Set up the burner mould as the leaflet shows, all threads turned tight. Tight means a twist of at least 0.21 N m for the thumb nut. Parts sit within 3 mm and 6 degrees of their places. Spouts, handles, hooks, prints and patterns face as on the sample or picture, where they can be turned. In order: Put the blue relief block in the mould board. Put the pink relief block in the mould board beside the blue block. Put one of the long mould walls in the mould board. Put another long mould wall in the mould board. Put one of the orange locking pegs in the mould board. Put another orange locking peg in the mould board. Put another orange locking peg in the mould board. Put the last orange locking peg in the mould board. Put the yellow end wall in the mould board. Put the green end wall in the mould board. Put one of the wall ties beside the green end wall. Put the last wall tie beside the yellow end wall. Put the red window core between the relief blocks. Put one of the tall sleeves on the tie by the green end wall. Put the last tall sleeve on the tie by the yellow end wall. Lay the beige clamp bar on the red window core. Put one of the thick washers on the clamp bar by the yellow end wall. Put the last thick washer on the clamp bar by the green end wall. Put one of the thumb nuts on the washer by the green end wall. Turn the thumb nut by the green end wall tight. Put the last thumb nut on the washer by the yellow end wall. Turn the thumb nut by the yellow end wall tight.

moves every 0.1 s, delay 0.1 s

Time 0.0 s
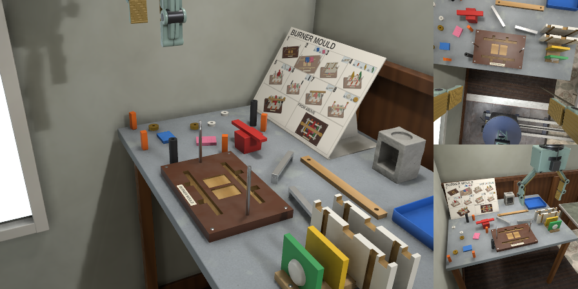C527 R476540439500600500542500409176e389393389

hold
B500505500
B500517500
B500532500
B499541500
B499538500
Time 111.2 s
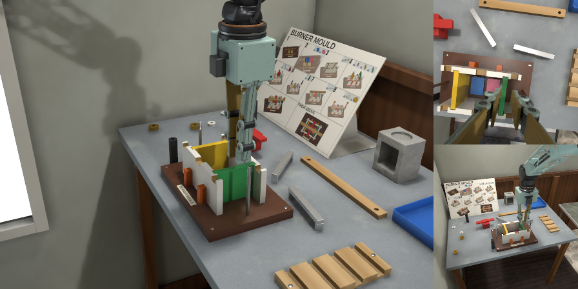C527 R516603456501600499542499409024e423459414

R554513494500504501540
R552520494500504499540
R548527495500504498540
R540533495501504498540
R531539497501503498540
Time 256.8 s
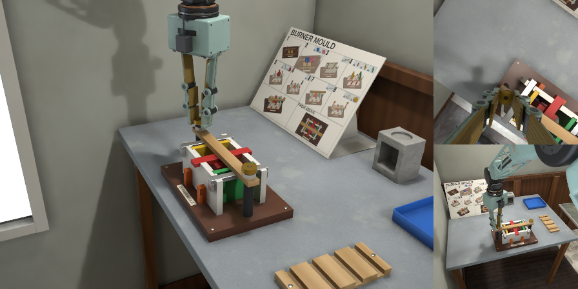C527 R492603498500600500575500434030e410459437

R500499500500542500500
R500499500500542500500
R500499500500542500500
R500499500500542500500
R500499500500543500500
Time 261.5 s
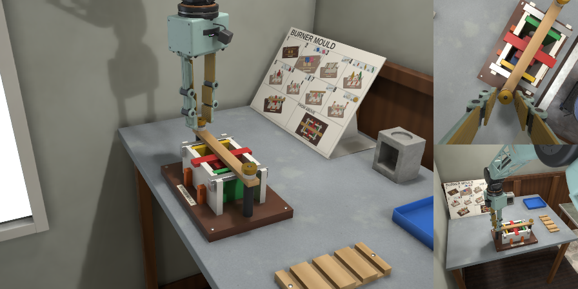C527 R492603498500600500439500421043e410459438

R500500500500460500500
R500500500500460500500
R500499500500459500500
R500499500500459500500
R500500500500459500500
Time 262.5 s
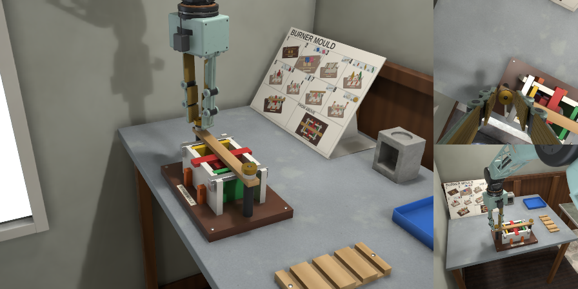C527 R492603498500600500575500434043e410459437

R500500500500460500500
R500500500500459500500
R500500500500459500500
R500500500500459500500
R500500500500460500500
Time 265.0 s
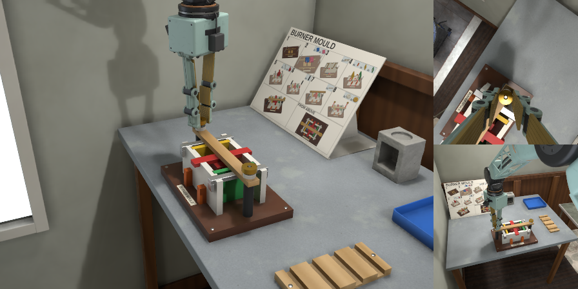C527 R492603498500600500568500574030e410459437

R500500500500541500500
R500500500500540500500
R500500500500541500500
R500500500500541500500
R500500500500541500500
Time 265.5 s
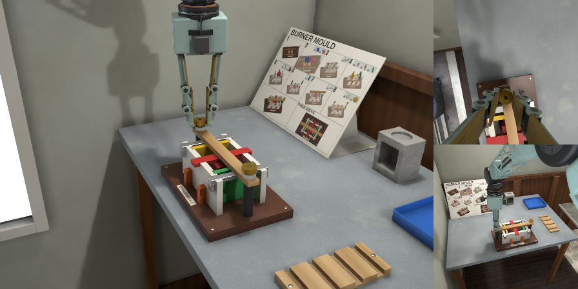C527 R492603498500600500600500507030e410459437

R500500500500541500500
R500500500500541500500
R500500500500541500500
R500500500500541500500
R500500500500541500500
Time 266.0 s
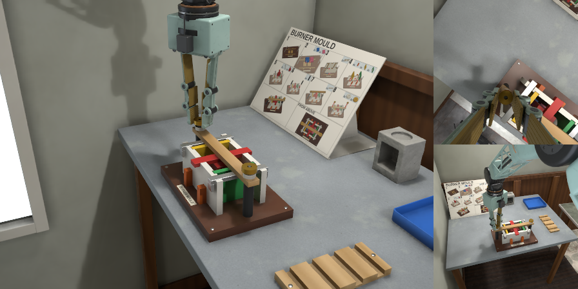C527 R492603498500600500578500438030e410459437

R500500500500541500500
R500500500500541500500
R500500500500540500500
R500500500500541500500
R500500500500541500500
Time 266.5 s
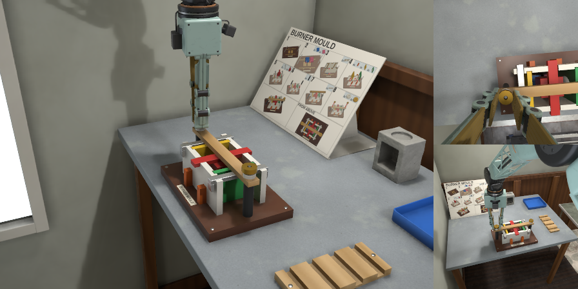C527 R492603498500600500515500401030e410459437

R500500500500541500500
R500500500500540500500
R500500500500541500500
R500500500500541500500
R500500500500541500500
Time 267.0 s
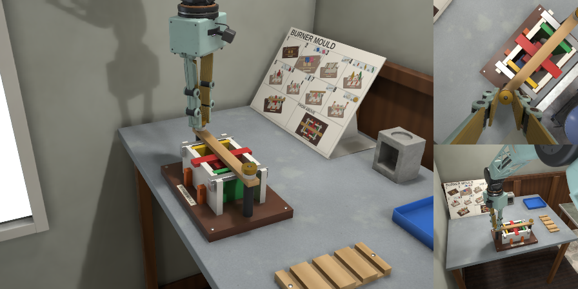C527 R492603498500600500443500418030e410459438

R500500500500540500500
R500500500500541501500
R500500500500541500500
R500500500500541500500
R500500500500541500500
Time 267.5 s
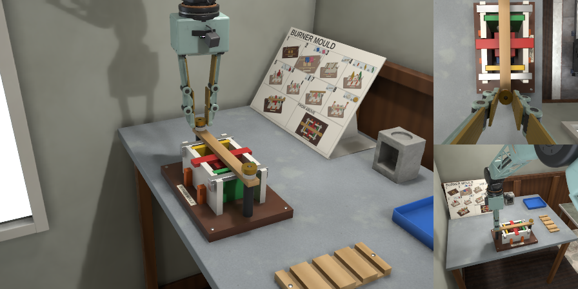C527 R492603498500600500402500478030e410460438

R500500500500541500500
R500500500500541500500
R500500500500541500500
R500500500500541500500
R500500500500532500500
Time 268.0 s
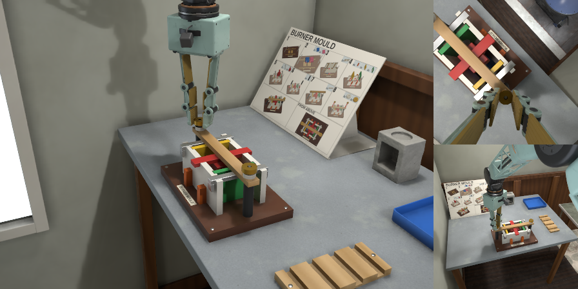C527 R492603498500600500414500551028e410459438

R500500500500516500500
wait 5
R500501500
hold
hold
R500501500500500500514
hold
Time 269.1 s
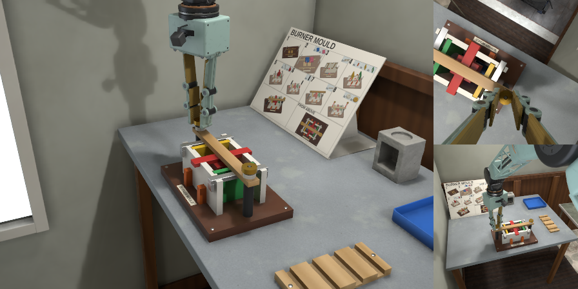C527 R492603498500600500427500568028e410460438

hold
hold
R500500500500491500500
R500500500500475500500
R500500500500463500500
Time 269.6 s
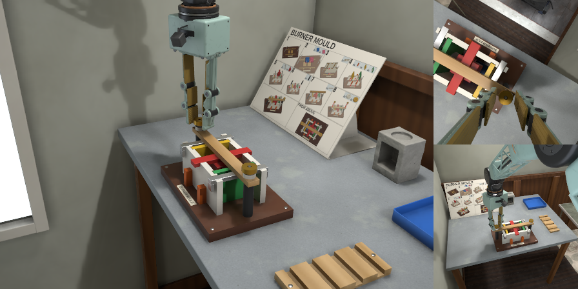C527 R492603498500600500424500565043e410460438

R500500500500459500500
R500500500500459500500
R500500500500459500500
R500500500500459500500
R500500500500459500500
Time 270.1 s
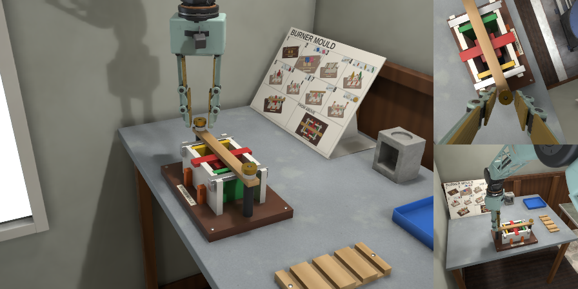C527 R492603498500600500400500499043e410460438

R500500500500459500500
R500500500500459500500
R500500500500460500500
R500500500500460500500
R500499500500459500500
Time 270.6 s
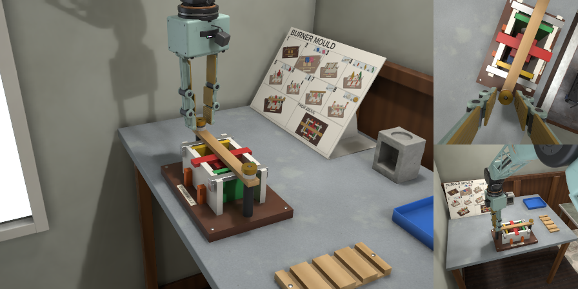C527 R492603498500600500428500431043e410459438

R500500500500459500500
R500500500500459500500
R500500500500459500500
R500500500500459500500
R500500500500460500500
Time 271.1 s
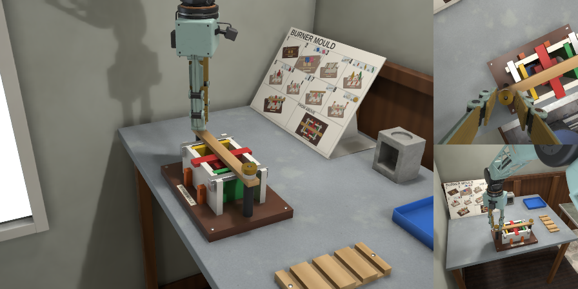C527 R492603498500600500495500400043e410459438

R500500500499459500500
R500500500499459500500
R500500500500459500500
R500500500500460500500
R500500500500460500500
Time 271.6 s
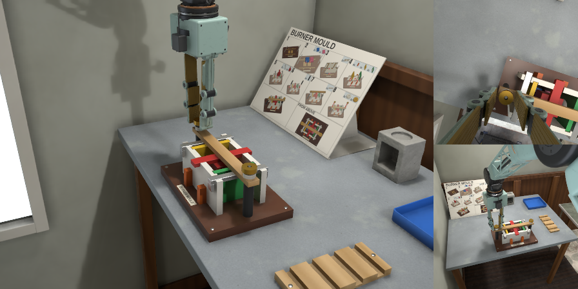C527 R492603498500600500564500423043e410459438

R500500500500459500500
R501500500500459500500
R500500500500459500500
R500500500500460500500
R500500500500459500500
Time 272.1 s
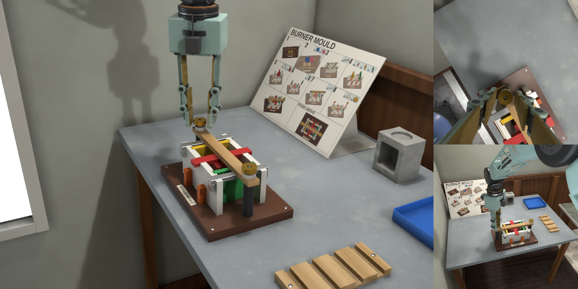C527 R492603498500600500599500487043e410459438

R500499500500459500500
R500500500500459500500
R500500500500460500500
R500500500500460500500
R500500500500459500500
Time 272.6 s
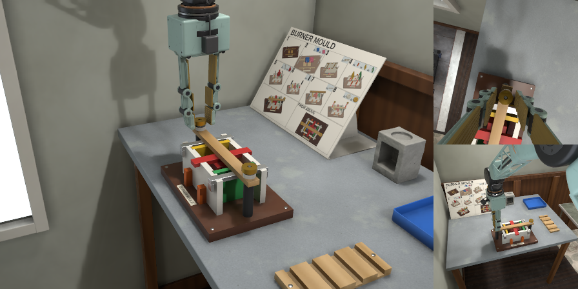C527 R492603498500600500581500558043e410459438

R500500500500459500500
R500500500500468500500
R500500500500484500500
hold
hold
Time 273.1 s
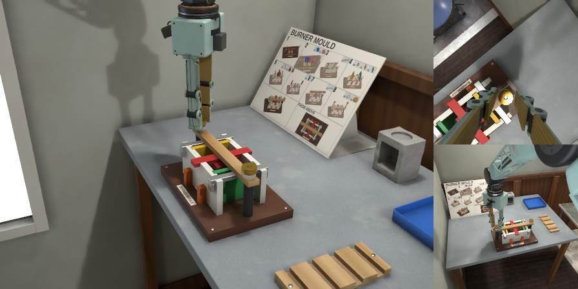C527 R492603498500600500535500594043e410459438

R500500500500501500475
hold
hold
hold
hold
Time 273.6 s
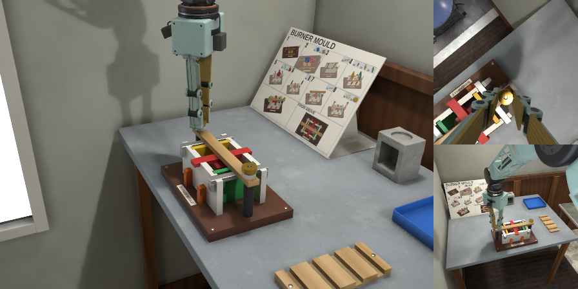C527 R492603498500600500535500594031e410459437

hold
R500500500500509500500
R500500500500525500500
R500500500500537500500
R500500500500540500500
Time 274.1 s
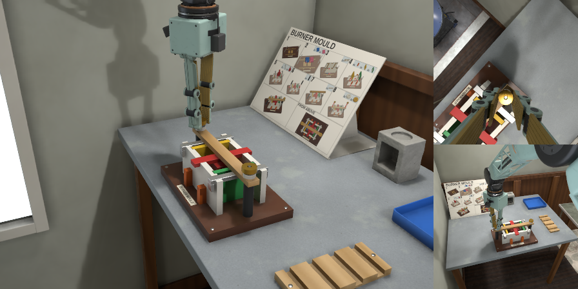C527 R492603498500600500556500583030e410459437

R500500500500541500500
R500500500500541500500
R500500500500541500500
R500500500500541500500
R500500500500541500500
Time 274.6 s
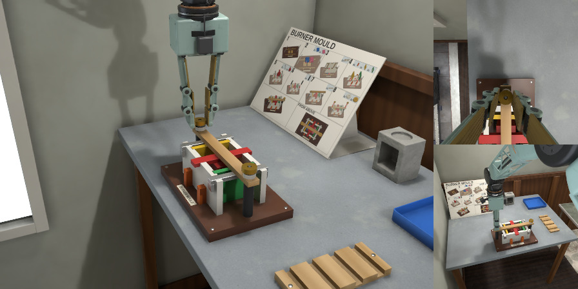C527 R492603498500600500597500523030e410459438

R500500500500541500500
R500500500500541500500
R500500500500541500500
R500500500500540500500
R500500500500541500500
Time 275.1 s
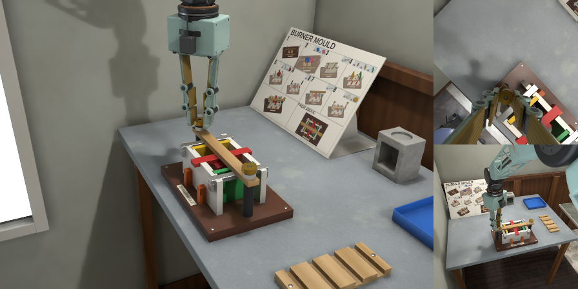C527 R492603498500600500587500450030e410459438

R500500500500541500500
R500500500500541500500
R500500500500541500500
R500500500500541500500
R500500500500541500500
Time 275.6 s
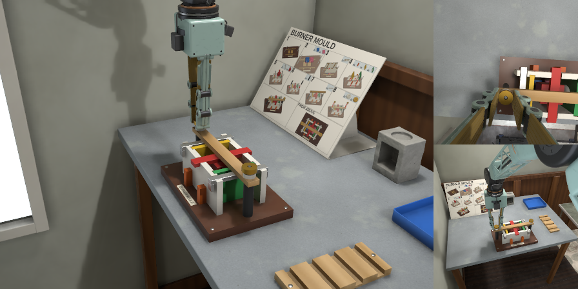C527 R492603498500600500529500404030e410459438

R500500500500541500500
R500500500500541500500
R500500500500540500500
R500500500500541500500
R500500500500541500500
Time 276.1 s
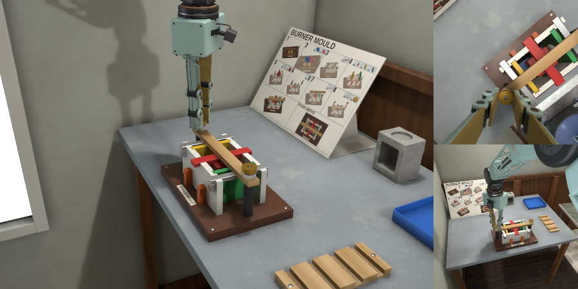C527 R492603498500600500457500410030e410460438

R500500500500541500500
R500500500500541500500
R500500500500541500500
R500500500500541500500
R500500500500541500500
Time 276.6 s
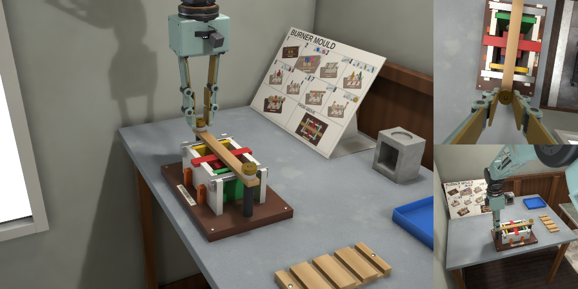C527 R492603498500600500407500464030e410460438

R500500500500541500500
R500500500500540500500
R500500500500541500500
R500500500500541500500
R500500500500541500500
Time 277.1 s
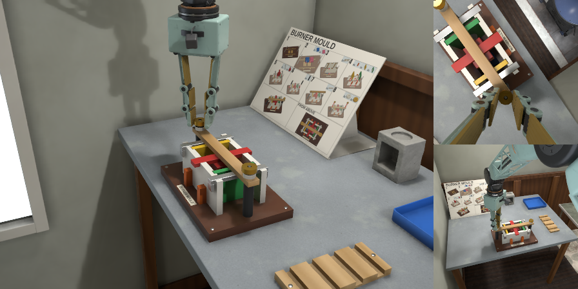C527 R492603498500600500407500537030e410460438

R500500500500532500500
R500500500500516500500
hold
hold
R500500500500500500512
hold
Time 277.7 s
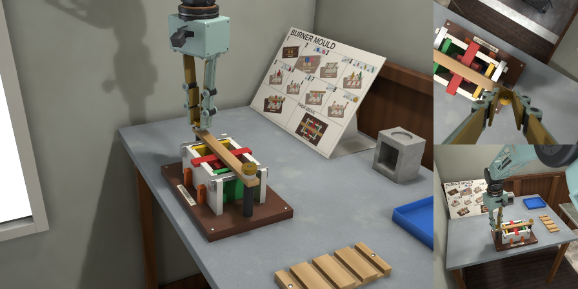C527 R492604498500600500427500568030e410460438

hold
hold
hold
hold
R500500500500497500500
R500500500500483500500
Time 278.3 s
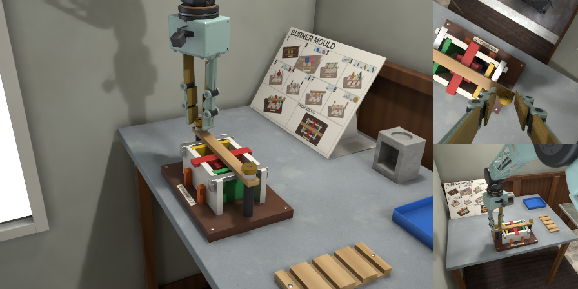C527 R492604498500600500427500568043e410460438

R500500500500468500500
R500500500500460500500
R500500500500459500500
R500500500500459500500
R500500500500460500500
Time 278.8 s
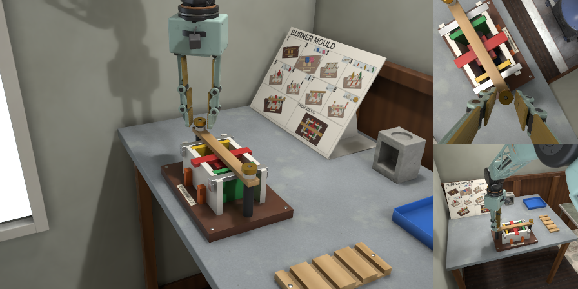C527 R492604498500600500401500514043e410460438

R500500500500459500500
R500500500500459500500
R500500500500459500500
R500500500500459500500
R500500500500459500500
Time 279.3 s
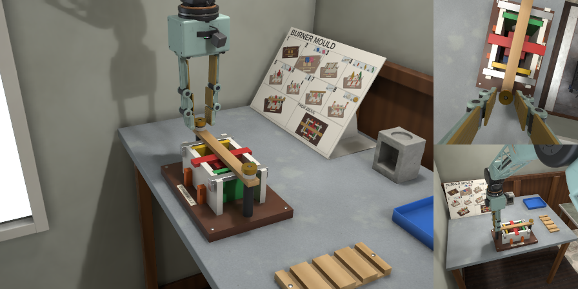C527 R492604498500600500418500442043e410460438

R500500500500459500500
R500500500500459500500
R500500500500459500500
R500500500500460500500
R500500500500460500500
